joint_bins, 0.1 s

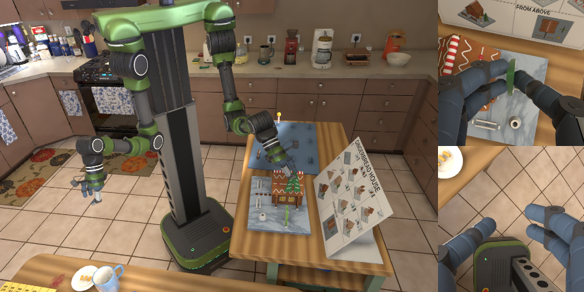R joints 60 -7 132 14 -103 109, 230 -546 160, -28 -35 -89, -93 -13 34, 29, tips 0 -24 146, 12 22 147, -12 23 147. L joints -19 26 98 -13 -78 148, 678 118 239, 28 46 -84, 81 -58 -5, 3, tips 0 10 146, 12 -10 146, -12 -10 147. Torso joints 752. Base. Camera 1206 -518 942, -70 43 -57, 56 83 -6

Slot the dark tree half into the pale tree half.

128 128 128 128 128 128 60 128 128 128 128 128 128 128 128 128 127 127 124 127 134 130 0 128 128 128 128 128 128 128 128 128 128 128 128 128
